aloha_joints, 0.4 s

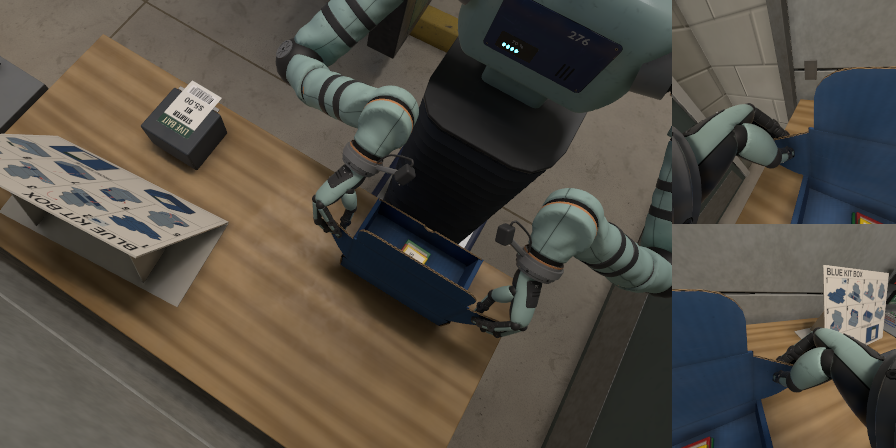R joints 46 36 -33 125 64 -132 157, 507 -129 1025, 39 41 -82, 72 -70 -1, 0, tips 9 33 103, 19 40 105, 4 46 106. L joints 45 35 -31 125 64 -132 155, 508 134 1025, 39 -41 -82, -71 -70 1, 0, tips 9 -34 103, 17 -42 104, 4 -47 107. Torso joints 271. Base. Camera 704 -40 1732, -27 -13 -95, -54 84 4
[0.784, 0.613, -0.541, 2.188, 1.110, -2.312, 2.707, 0.00, 0.009, -0.034, 0.103, 0.017, -0.042, 0.104, 0.004, -0.047, 0.107, 0.803, 0.621, -0.568, 2.185, 1.121, -2.311, 2.732, 0.00, 0.009, 0.033, 0.103, 0.019, 0.040, 0.105, 0.004, 0.046, 0.106, 0.271, 0.000, 0.000, 0.000]

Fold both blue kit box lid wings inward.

[0.676, 0.110, -0.444, 2.121, 0.827, -2.827, 2.897, 0.00, 0.014, -0.050, 0.096, 0.016, -0.034, 0.100, 0.004, -0.035, 0.101, 0.675, 0.080, -0.455, 2.107, 0.790, -2.837, 2.904, 0.00, 0.015, 0.052, 0.096, 0.016, 0.027, 0.098, 0.004, 0.037, 0.102, 0.271, 0.000, 0.000, 0.000]
